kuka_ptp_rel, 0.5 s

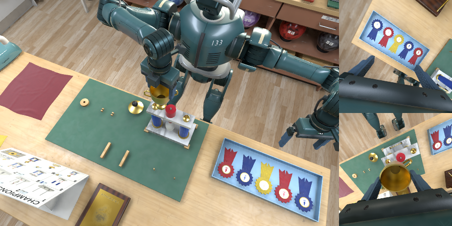R joints 130 15 -95 75 -54 105 -108, 431 -43 392, 0 -1 -100, 16 99 -1, 76. L joints 115 84 -83 104 -87 111 -140, 382 462 295, 20 7 -98, 34 -94 1, 110. Torso joints 404. Base. Camera 771 136 984, -41 -18 -90, -41 91 1

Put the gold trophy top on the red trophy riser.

R: PTP_REL {A1 -0.12, A2 -2.69, A3 0.43, A4 1.21, A5 0.80, A6 -2.30, A7 2.29}
R: GRIP(66.2)
L: PTP_REL {A1 0.06, A2 -0.06, A3 0.05, A4 -0.12, A5 0.02, A6 0.11, A7 -0.06}
SET_torso({t1 -0.9})
